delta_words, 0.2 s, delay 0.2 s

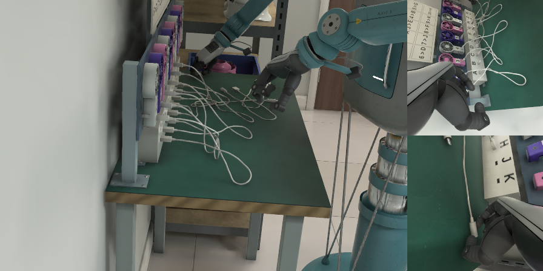R 18 606 1968, -31 90 30, -70 0 -72, 11, tips 18 29 107, 18 65 107, 6 44 65. L 146 404 1123, -43 87 -24, 48 -1 -88, 18, tips 17 -24 106, 17 -70 108, 7 -44 75. Base. Camera 605, 2 39 92, 100 -6 0

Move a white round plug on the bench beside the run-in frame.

R up 4 open 6t499496500i499503500m500499509 L right 0 close 1t500500500i500500500m500500500 B500500500
